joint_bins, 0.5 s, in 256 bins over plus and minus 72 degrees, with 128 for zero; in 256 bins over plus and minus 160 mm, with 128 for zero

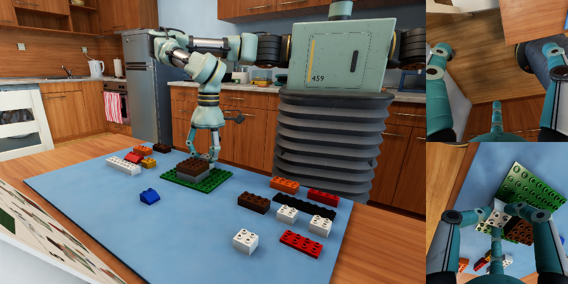R joints 102 69 -119 132 -127 87 -128, 353 -326 801, 4 -1 -100, 97 -23 4, 26, tips 0 -18 144, 20 10 145, -21 10 145. L joints 112 50 -96 95 -118 124 -87, 496 302 1010, 0 0 -100, 0 -100 0, 142, tips 0 82 147, 71 -41 147, -71 -41 147. Torso joints 276. Base. Camera 945 -98 1050, -90 -32 -31, -34 94 0

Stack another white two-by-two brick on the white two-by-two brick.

131 129 129 129 130 131 127 25 128 112 136 152 140 144 103 140 144 128 128 128 129 128 128 128 255 128 128 128 128 128 128 128 128 128 128 128 128 128
